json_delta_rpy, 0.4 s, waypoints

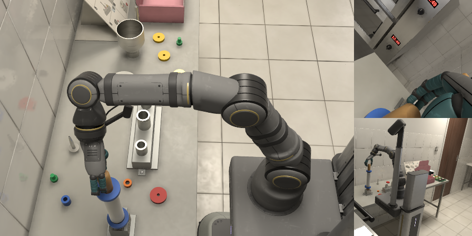R 487 78 350, 0 0 -100, -6 100 0, 40, tips 12 13 104, 18 66 105, 3 65 105. Base. Camera 301 469 1214, 3 -54 -84, -100 -4 0

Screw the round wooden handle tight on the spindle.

{"arm": {"position": {"x": -0.9, "y": -0.3, "z": -0.4}, "rotation": {"roll": 0.5, "pitch": -0.1, "yaw": 28.7}, "grip": 0.50, "thumb": {"thumb_x": 0.0, "thumb_y": 0.1, "thumb_z": 0.0}, "index": {"index_x": 0.5, "index_y": 0.6, "index_z": -0.2}, "middle": {"middle_x": 0.0, "middle_y": 0.1, "middle_z": 0.0}}, "base": {"forward": 0.0, "left": -0.1, "turn_left": 0.0}}
